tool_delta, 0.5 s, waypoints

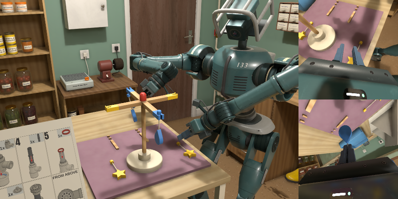R -72 455 1101, -72 64 -26, 7 -31 -95, 2. L 127 546 987, -63 67 40, 70 26 67, 26. Base. Camera 639, -1 36 93, 100 1 0

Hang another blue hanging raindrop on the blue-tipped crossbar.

R466520491496485462498 L487521513467477509500 B500500500
